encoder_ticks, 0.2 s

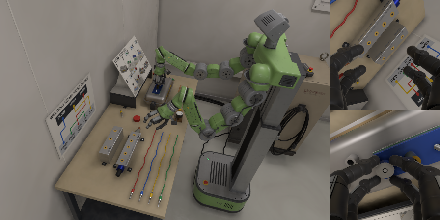R joints -3 45 20 51 115 154 49, 659 -171 128, 0 0 -100, 37 93 0, 13, tips 18 -15 146, 18 14 146, -18 15 146, -18 -15 146. L joints 22 25 12 120 112 157 -46, 561 395 251, 60 24 -76, 51 62 60, 64, tips 18 40 147, 18 -40 147, -18 -39 146, -18 39 146. Torso joints 678. Base. Camera 345 1250 1136, 13 -74 -66, -97 -23 7
2019,2557,2272,2625,3357,3799,2606,13,18,-15,146,18,14,146,-18,15,146,-18,-15,146,2304,2329,2186,3410,3324,3837,1530,64,18,40,147,18,-40,147,-18,-39,146,-18,39,146,678,0,0,2048

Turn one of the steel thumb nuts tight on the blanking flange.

2019,2508,2401,2508,3432,3708,2561,14,19,-15,147,18,15,146,-18,15,147,-18,-15,146,2304,2362,2116,3449,3318,3843,1525,64,18,40,147,18,-40,147,-18,-39,146,-18,40,146,681,0,0,2048
